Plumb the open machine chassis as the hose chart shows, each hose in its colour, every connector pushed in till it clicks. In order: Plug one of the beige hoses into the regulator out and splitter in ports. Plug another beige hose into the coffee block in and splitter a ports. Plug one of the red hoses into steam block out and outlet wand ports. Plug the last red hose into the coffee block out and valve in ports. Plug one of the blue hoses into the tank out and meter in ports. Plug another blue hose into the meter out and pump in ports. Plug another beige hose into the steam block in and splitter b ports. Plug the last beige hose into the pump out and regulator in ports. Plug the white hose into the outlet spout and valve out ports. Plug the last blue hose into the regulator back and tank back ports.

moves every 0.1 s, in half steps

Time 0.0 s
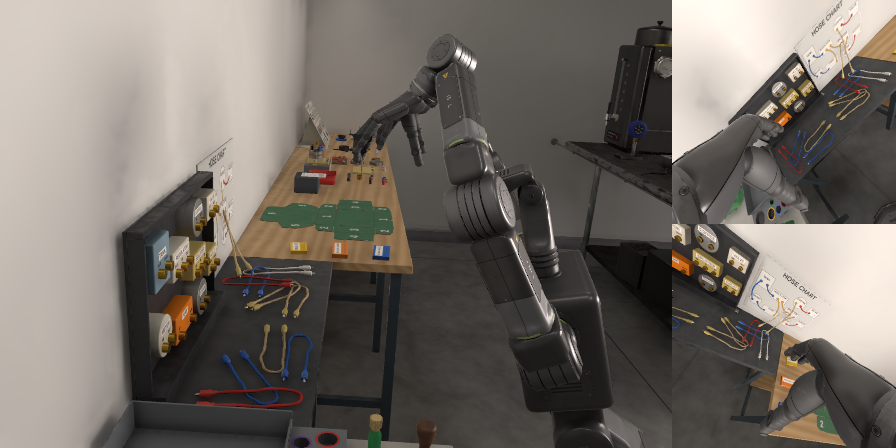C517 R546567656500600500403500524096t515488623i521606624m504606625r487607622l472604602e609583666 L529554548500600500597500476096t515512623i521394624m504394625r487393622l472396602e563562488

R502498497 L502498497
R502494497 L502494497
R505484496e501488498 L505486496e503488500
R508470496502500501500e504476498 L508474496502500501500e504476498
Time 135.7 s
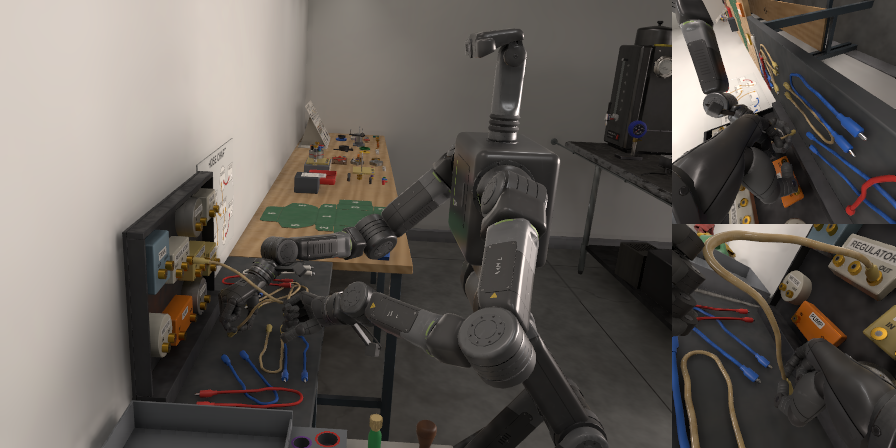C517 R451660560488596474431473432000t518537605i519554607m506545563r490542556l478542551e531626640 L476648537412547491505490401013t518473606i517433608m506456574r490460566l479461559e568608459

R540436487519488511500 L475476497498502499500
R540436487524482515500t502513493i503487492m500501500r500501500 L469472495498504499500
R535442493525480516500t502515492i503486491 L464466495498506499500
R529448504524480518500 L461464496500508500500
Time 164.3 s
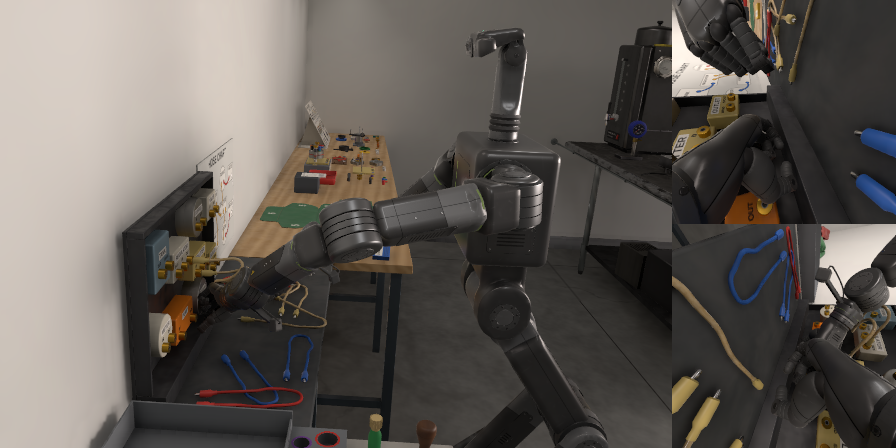C517 R456657593429570513482501402010t517529607i518564608m506543575r490540566l479539560e541626671 L429659565427568501499501400010t518471606i518435607m506457573r490460565l479461560e511578501

hold
R499500504 Lr499499502
Lm500499502
Lr499498502l501500500
hold
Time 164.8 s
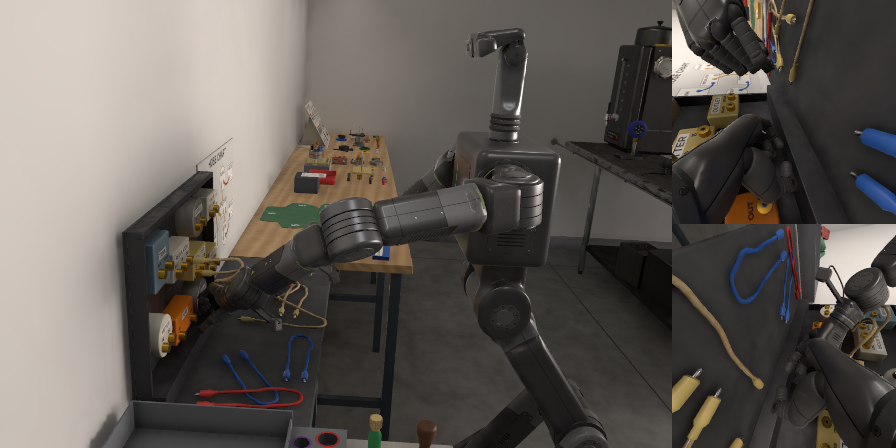C517 R456657593429570513482501402010t517529607i518564608m506543575r490540566l479539560e541626671 L429659564427569501499501400010t518471606i518435607m506457574r490460566l479461560e510578502

hold
R504500518500502500500 L522510504m500499501
R511500536500504500500 L546514502
R515502546500512500500 L578522503496500495500r500499501
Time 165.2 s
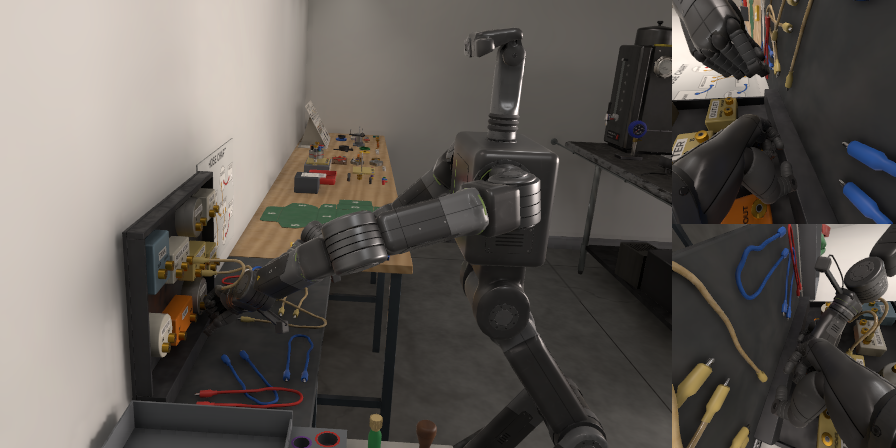C517 R457658598430570515480501402010t517529607i518564608m506543575r490540566l479539560e543626673 L434661565428569501500501400010t518471606i518435608m506456575r490459567l479461560e513582497

R520500547500522500500 L593518502497502498500m500500499
R521500545500528500500 L604512497r500501499
R518500543499530502500 L602508501497504500500r500501499
R515502541499532502500 L598502515498504499500
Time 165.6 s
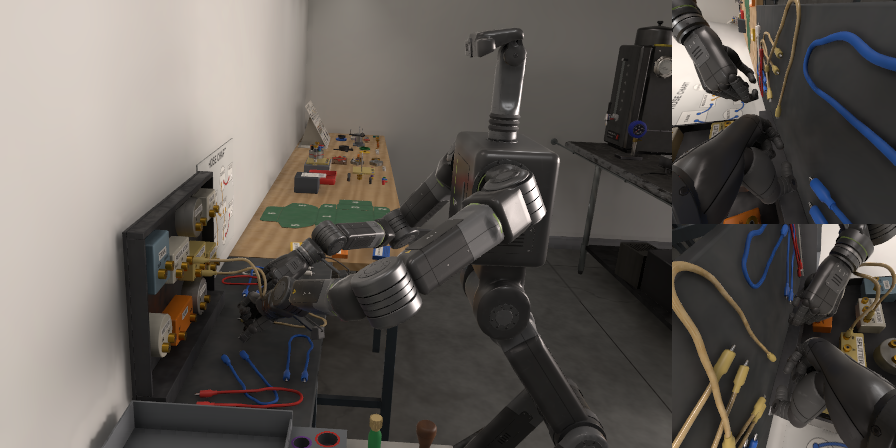C517 R461658607434570527462500408010t517529607i518565608m506543575r490540566l479539560e551630675 L455664565428570501497499400010t518471606i518435608m506456574r490459566l479461560e526598482

R511502538500530500500 L585496536498504499500
R513502540500530500500 L558488563498504499500
R515502541502530501500 L525480583
R517502545502530501500 L488474590500504500500
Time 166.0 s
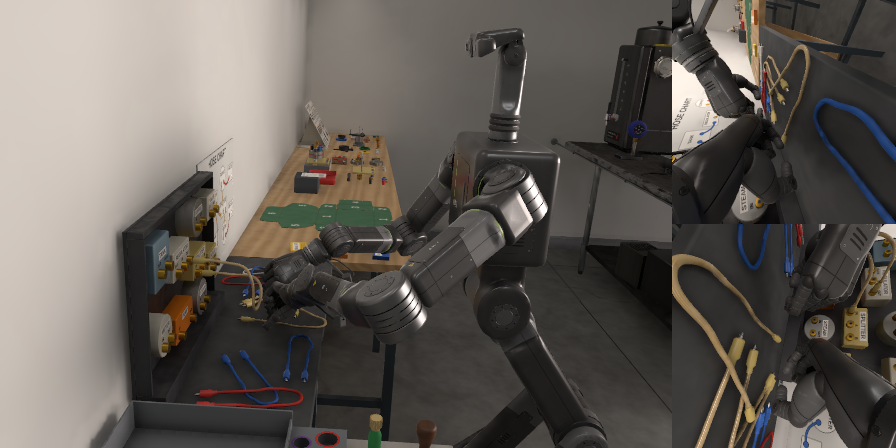C517 R464659616441570541443500418010t517529607i518565608m506543575r490540566l479539560e556635673 L464661578429570502495499400010t518471606i518435608m506456574r490460566l479461560e529605484

R518502546500526500500 L463474580
R517502545500518500500 L456476559
R513502540500510500500 L463482540
R511498523 L477490518
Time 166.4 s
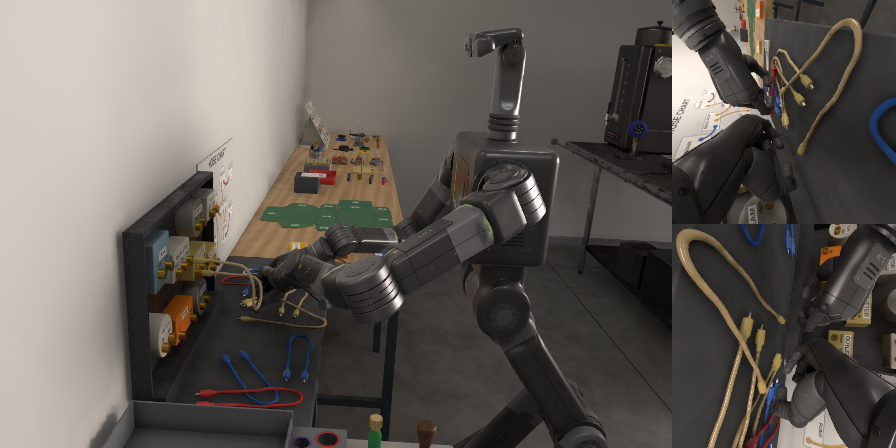C517 R467660625446570547434500425010t517529607i518564608m506543575r490540566l479539560e562636675 L456657590429570503494498400010t518471606i518435608m506456574r490460566l479461560e521603496

L492494504
R503498500
hold
R501498498
hold
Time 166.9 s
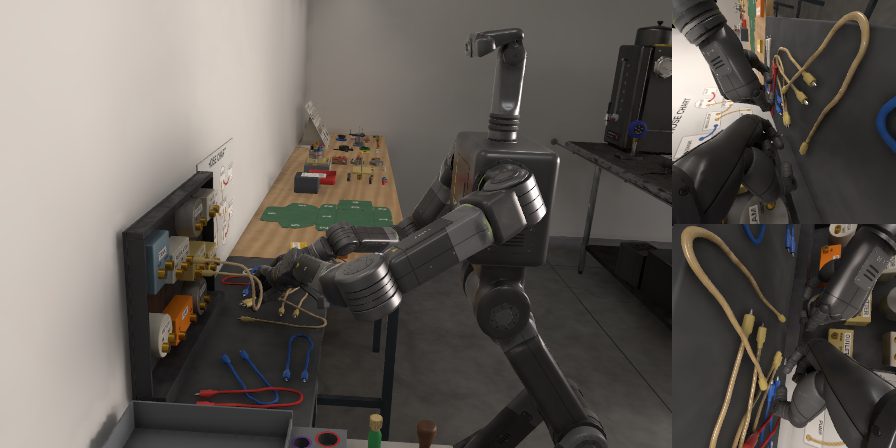C517 R467660625446570547434500425010t517529607i518565608m506543575r490540566l479539560e562636676 L455657590429570503494499400010t518471606i518435608m506456574r490460566l479461560e520602497

L502498501
R502496497
R504496495 L503498502
hold
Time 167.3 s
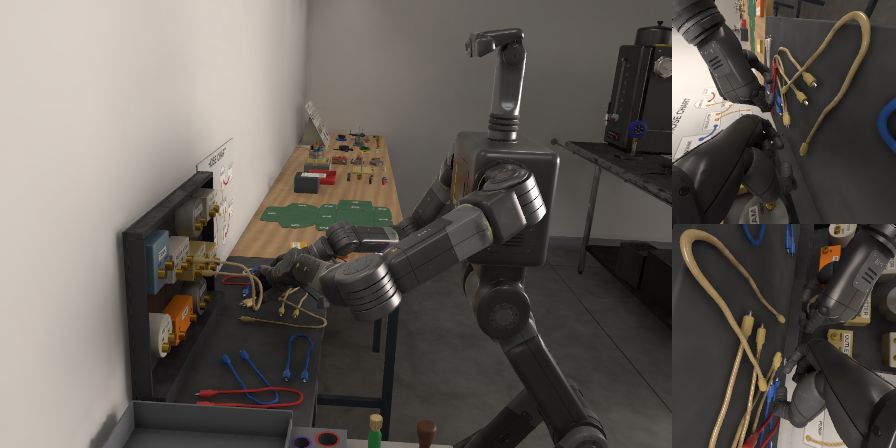C517 R467659625446570547434500425010t517529607i518565608m506543575r490540566l479539560e562636676 L455657590429570503494498400010t518471606i518435608m506456574r490460566l479461560e520603497

hold
hold
R501520506502504501500
R501540508502508501500
R502544507500510500500
